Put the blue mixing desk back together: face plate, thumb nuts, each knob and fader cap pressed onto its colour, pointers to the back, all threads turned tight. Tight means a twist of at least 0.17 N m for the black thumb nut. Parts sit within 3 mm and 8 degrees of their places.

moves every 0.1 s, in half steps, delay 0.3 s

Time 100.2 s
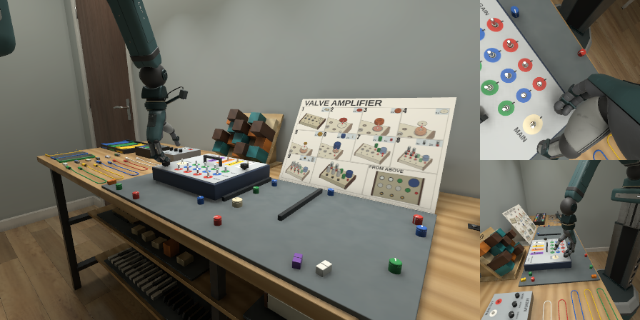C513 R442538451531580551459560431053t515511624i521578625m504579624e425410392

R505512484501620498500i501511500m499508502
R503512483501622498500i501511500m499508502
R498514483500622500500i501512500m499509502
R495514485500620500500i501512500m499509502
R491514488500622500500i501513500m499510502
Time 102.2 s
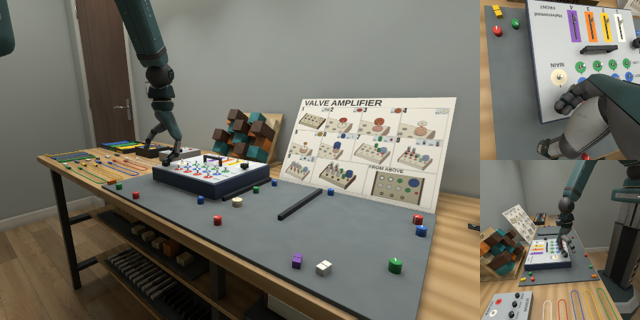C513 R432538448440580505580560495055t515511624i521580625m504581625e428409391

R515518502497616501500i503520498
R514518499497608501500m500514501
R511520497497568501500
hold
R503520495500504500500
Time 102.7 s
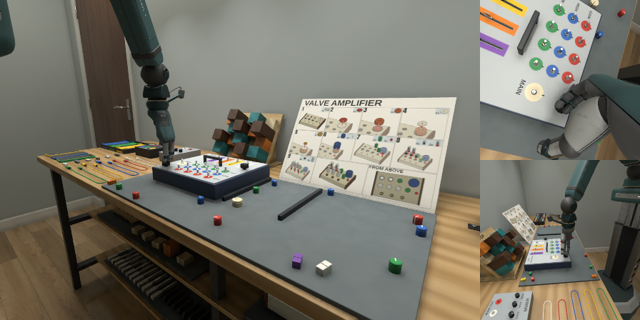C513 R437537453481580557526560425058t515511624i521583626m503584626e426408391

Rm500512501
hold
R500518496
R502508497
R503496499m500511500
R504494498
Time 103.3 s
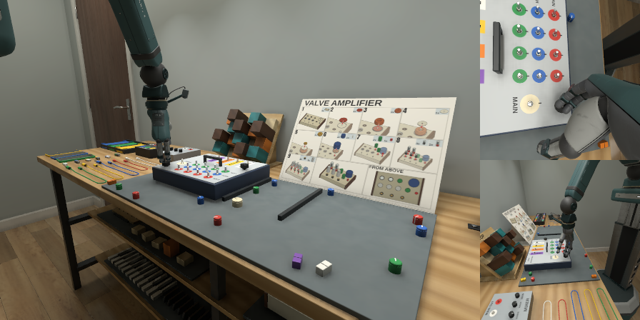C513 R438537453492580559510560421058t515511624i521583626m504584626e425409392

R500498496500494500500i501512498m500504500
R495502497500454500500i501507499m500498500
R488504497500410500500i500503499m500491500
R487504495502390501500i500499500m500490499
R488506493502386501500i500497500m500492499
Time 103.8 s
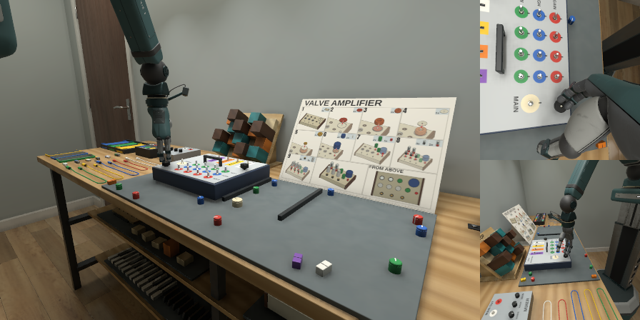C513 R437536453484580557521560423069t515510624i522596625m504594626e426407391

R490504489502384501500i500494501
R491504488502384501500i500493501
R494504487502384501500i500492501
R497502485500386500500i500493500
R500500484500386500500
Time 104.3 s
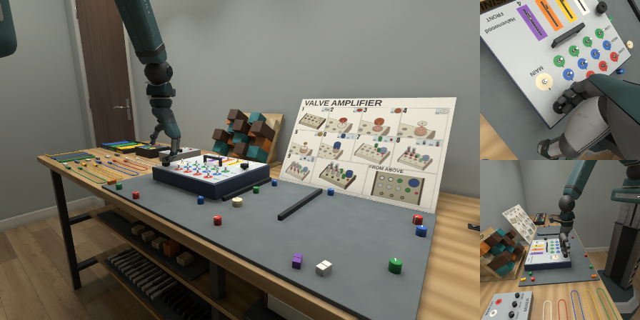C513 R433536450444580521575560471062t515510624i522592625m504584625e428407390

R504500486500384500500i500497500
R508500486500382500500
R510500487500382500500
R513502489500384500500
R514502492500382500500
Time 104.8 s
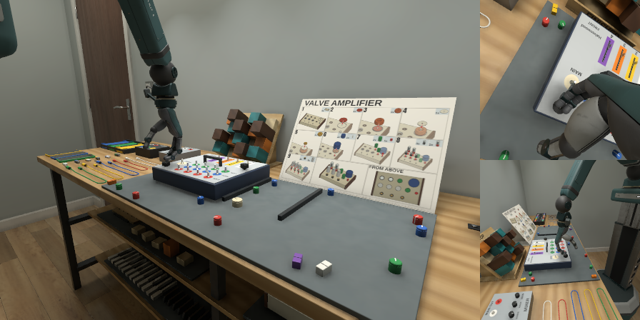C513 R433536443459580455554560559058t515511624i521583625m504583625e429410391

R515502497500380500500
R516500500500380500500
R517500503500380500500
R515500506500380500500
R513500510500382500500
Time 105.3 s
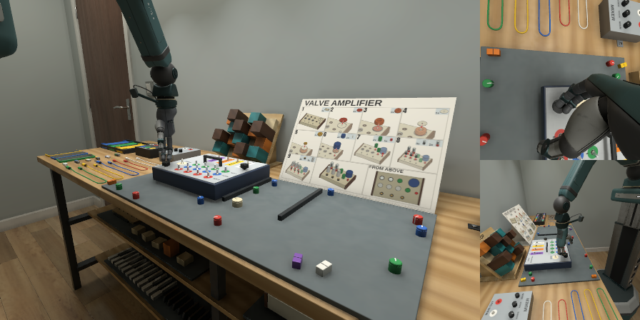C513 R439537441515580442480560577057t515511624i521583625m504583625e428412392

R509500512500382500500
R506500513500380500500
R505500515500380500500
R502500517500382500500
R497502517500382500500
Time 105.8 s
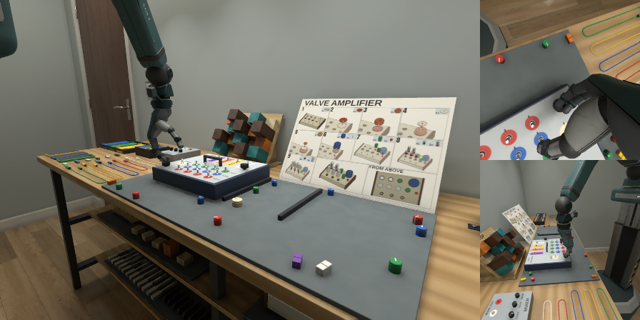C513 R444537445559580488422560516057t515511624i521583625m504583625e426412392

R492502514500382500500
R491500511500392500500
R494500506500432500500
hold
R500500500500496500500
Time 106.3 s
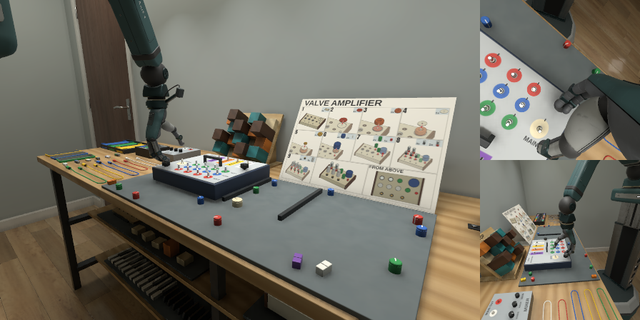C513 R442537452533580550456560433057t515511624i521583625m504583625e425409392

hold
R500500500
R500502500
R500514493
R500526488
R500528488
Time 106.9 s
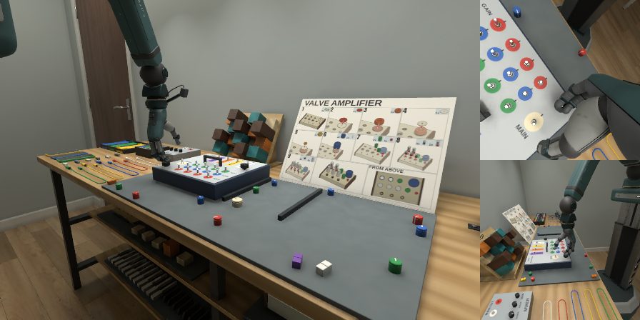C513 R442537452528580554464560429057t515511624i521583625m504583625e425409392

R502526492500508500500i500506501
R507524492500546500500i500510501m501509502
R511520490500586500500i501514501m501512503
R513520487500606500500i501517501m501515504
R512520484500612500500i502518501m501516504
